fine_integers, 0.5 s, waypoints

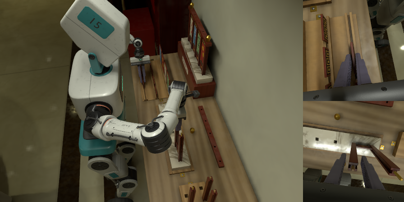R 393 -141 1002, 0 0 -100, 6 -100 0, 40. L 241 388 806, 3 -44 -90, -100 -6 0, 12. Base. Camera 261 -856 2029, 1 65 -76, 99 -9 -6
39314,-14072,100192,-31361,-956,32,3965,24077,38824,80595,20381,-19126,4678,1226,0,0,0

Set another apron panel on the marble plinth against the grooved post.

39298,-14063,100886,-31351,-965,16,3965,24067,38828,81200,20382,-19125,4678,0,-8,-1,-1
